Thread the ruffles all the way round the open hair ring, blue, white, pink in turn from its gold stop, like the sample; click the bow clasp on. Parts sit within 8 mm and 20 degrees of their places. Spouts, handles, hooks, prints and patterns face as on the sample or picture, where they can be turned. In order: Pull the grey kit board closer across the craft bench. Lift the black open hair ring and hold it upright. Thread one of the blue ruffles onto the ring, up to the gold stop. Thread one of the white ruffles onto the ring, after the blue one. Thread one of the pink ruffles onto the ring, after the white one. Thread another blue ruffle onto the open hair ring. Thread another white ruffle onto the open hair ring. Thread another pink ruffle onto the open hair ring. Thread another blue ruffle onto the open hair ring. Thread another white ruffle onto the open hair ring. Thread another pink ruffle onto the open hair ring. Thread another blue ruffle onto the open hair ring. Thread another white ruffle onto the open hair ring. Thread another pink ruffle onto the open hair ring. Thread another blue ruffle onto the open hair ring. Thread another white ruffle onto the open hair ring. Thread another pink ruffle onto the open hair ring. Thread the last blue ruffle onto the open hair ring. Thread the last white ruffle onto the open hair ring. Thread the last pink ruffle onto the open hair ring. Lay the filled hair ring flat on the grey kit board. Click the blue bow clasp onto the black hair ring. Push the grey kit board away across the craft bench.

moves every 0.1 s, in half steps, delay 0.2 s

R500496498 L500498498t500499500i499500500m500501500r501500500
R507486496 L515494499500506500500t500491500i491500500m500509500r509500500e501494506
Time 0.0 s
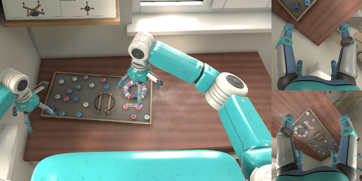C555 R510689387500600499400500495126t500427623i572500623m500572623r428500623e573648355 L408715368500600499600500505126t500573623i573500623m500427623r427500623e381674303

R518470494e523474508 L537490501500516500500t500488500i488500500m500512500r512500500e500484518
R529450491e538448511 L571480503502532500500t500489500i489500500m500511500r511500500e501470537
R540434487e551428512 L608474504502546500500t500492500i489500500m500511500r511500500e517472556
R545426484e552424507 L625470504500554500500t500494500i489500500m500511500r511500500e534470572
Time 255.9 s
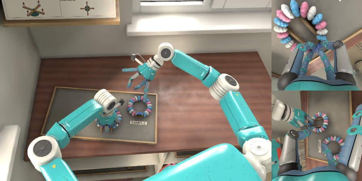C555 R505723412438568461558573536040t500473623i596500608m500527623r408500612e601706402 L478757380500600500600500500030t500522623i511500624m500479623r487500623e435696322

Lt500489495i486500491m500516493r514500491
Lt500489495i485500491m500516493r515500491
L502494499i486500492
L502490499
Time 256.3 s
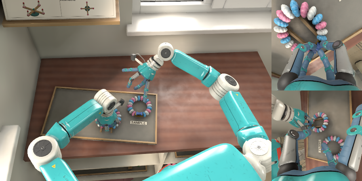C555 R505723412438568461558573536040t500473623i596500608m500527623r408500612e601706402 L478757380500600500600500500026t500520622i510500622m500481622r489500622e435696322

L502486499
L500484497
L500488497
L500492500
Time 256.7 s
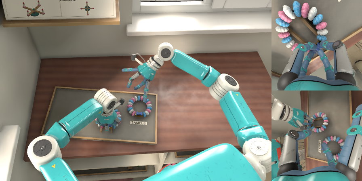C555 R505723412438568461558573536040t500473623i596500608m500527623r408500612e601706402 L478755380500600500600500500025t500520622i510500622m500481622r489500622e435695322

hold
hold
hold
hold
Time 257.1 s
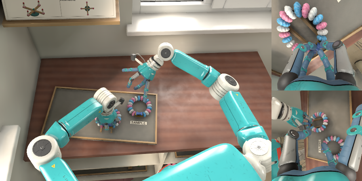C555 R505723412438568461558573536040t500473623i596500608m500527623r408500612e601706402 L478755380500600500600500500025t500520622i510500622m500481622r489500622e435695322

L498498494500502500500
L494500490500506500500
L491502487500508500500i487500492m500516492r513500492
L492504488500506500500
L496506493
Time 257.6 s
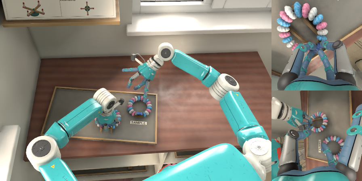C555 R505723412438568461558573536040t500473623i596500608m500527623r408500612e601706402 L477755378500600500600500497025t500520622i510500622m500481622r489500622e433695321

L500508497500502500500t500492497i490500495m500512495r510500495
Lt500497499i497500498m500504498r504500498
L502500499t500501500i501500500m500499500r499500500
Lt500502500i502500500m500498500r498500500
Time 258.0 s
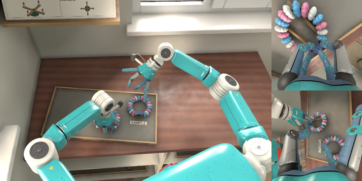C555 R505723412438568461558573536040t500473623i596500608m500527623r408500612e601706402 L476757377500600500600500495026t500520622i510500622m500481622r489500622e433696320

Lt500503500i503500500m500497500r497500500
Lt500503500i503500500
Lt500503500
Lm500501500
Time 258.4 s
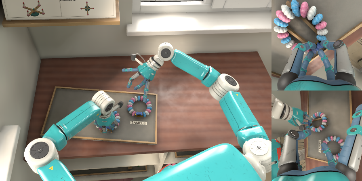C555 R505723412438568461558573536040t500473623i596500608m500527623r408500612e601706402 L476757378500600500600500495031t500523622i512500622m500478623r486500622e433696320

L500494497t500505500i505500500m500498500r495500500
L500482497t500513500i520500500m500489500r482500500
L502470496501498502500t500519501i526500501m500481501r475500501
L505470482501484502500t500513501i522500501r479500501
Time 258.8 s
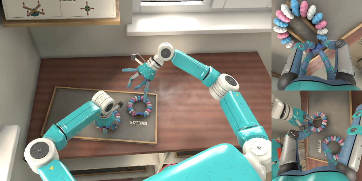C555 R505723412438568461558573536040t500473623i596500608m500527623r408500612e601706402 L476757377500600500600500495035t500526622i515500622m500478623r484500622e433696320

L507480465500468500500t500505500i513500500r487500500
L511494445502452499500
L517506429502440499500
L521512423500432500500
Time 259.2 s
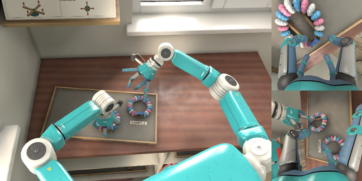C555 R505723412438568461558573536040t500473623i596500608m500527623r408500612e601706402 L477752374500600500600500507068t500542623i539500623m500461624r461500623e431693318

L518512426499432498500
L514516440499442498500
L511522455500456500500
L507532475500476500500
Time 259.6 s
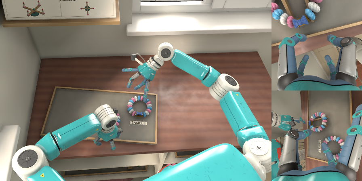C555 R505723412438568461558573536040t500473623i596500608m500527623r408500612e601706402 L481755357500600500583500556069t500541623i541500623m500459624r459500623e425695311

L504540486
L500542494
L502536499
L502518499
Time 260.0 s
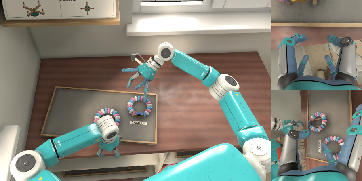C555 R505723412438568461558573536040t500473623i596500608m500527623r408500612e601706402 L482763352500600500573500568069t500541623i541500623m500459624r459500623e424700310

L500504497
hold
hold
L498496510
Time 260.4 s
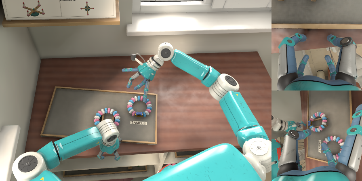C555 R505723412438568461558573536040t500473623i596500608m500527623r408500612e601706402 L482767352500600500574500568069t500541623i541500623m500459624r459500623e424702310

L496496520
L494498524
L493498528
L489496542
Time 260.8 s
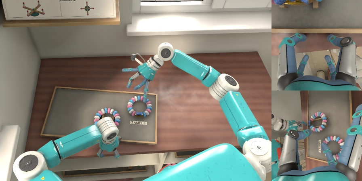C555 R505723412438568461558573536040t500473623i596500608m500527623r408500612e601706402 L481766355500600500574500568069t500541623i541500623m500459624r459500623e425702310

L485496559i505500500
L482498564i506500501
L482496561t500502501
L482496561i507500501
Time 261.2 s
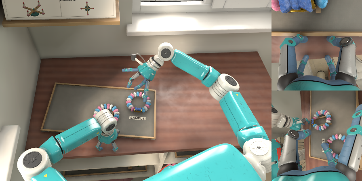C555 R505723412438568461558573536040t500473623i596500608m500527623r408500612e601706402 L478767365500600500574500567068t500540623i538500623m500459624r458500623e428702315

L483496563t500503501i508500501
L485498556t500503500
L487498543i508500500
L493498525t500503500i508500500
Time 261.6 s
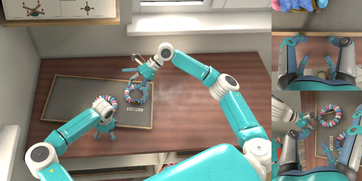C555 R505723412438568461558573536040t500473623i596500608m500527623r408500612e601706402 L475766376500600500574500568068t500541623i539500623m500459624r459500623e432702318

L496496511t500503500i508500500
hold
hold
hold
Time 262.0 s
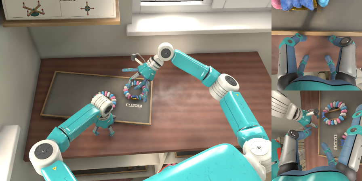C555 R505723412438568461558573536040t500473623i596500608m500527623r408500612e601706402 L474766380500600500574500568070t500542623i542500623m500459624r459500623e434702321

L503478492
L506454479
L505434466t500499500i499500500
L497420454t500498500i496500500
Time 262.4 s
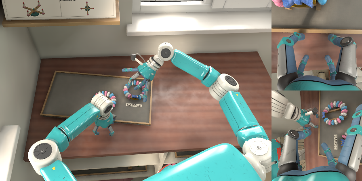C555 R505724412438568461558573536040t500473623i596500608m500527623r408500612e601706402 L474764380500600500574500568071t500544623i546500623m500459624r459500623e434701321

L480408443i495500500
L462402432
Re500502500 L455398428e455438430
L455402430
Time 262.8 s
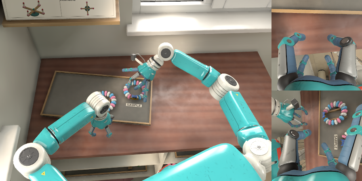C555 R505723412438568461558573536040t500473623i596500608m500527623r408500612e601706402 L470744367500600501574500568070t500542623i543500623m500459624r458500623e425690311

L464424444
L475450463
L487474482
L498490494
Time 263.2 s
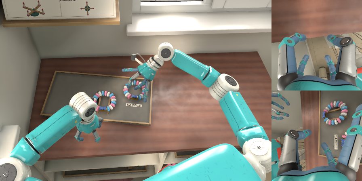C555 R505723412438568461558573536040t500473623i596500608m500527623r408500612e600706402 L463728356500600501574500568069t500542623i542500623m500459624r458500623e419681300

hold
hold
hold
hold
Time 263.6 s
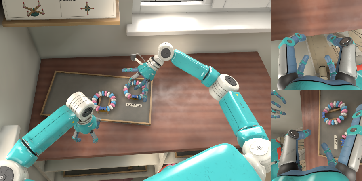C555 R505723412438568461558573536040t500473623i596500608m500527623r408500612e600706402 L462727355500600500574500568069t500542623i542500623m500459624r458500623e418680298

hold
hold
hold
hold
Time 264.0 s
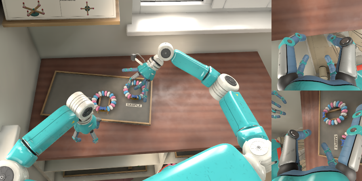C555 R505723412438568461558573536040t500473623i596500608m500527623r408500612e600706402 L462727355500600500574500568069t500542623i542500623m500459624r458500623e418680298

done
